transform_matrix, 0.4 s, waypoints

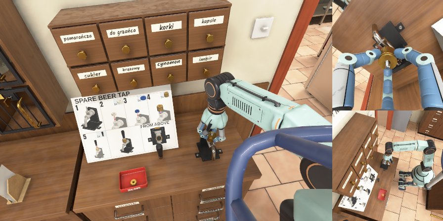R 467 48 130, 0 0 -100, 99 17 0, 28, tips 0 -22 145, 19 10 146, -19 11 145. Base. Camera 66 345 746, 69 -20 -69, -33 -94 -6
matrix: -0.170 0.985 0.001 0.467 0.985 0.170 -0.001 0.048 -0.001 0.001 -1.000 0.130; gripper: 0.028; thumb: 0.000 -0.022 0.145; index: 0.019 0.010 0.146; middle: -0.019 0.011 0.145
base: 0.000 0.000 0.000

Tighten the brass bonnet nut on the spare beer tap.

matrix: 0.380 0.925 0.003 0.467 0.925 -0.380 0.004 0.048 0.005 0.001 -1.000 0.131; gripper: 0.013; thumb: 0.000 -0.002 0.135; index: -0.008 -0.001 0.130; middle: 0.005 -0.004 0.130
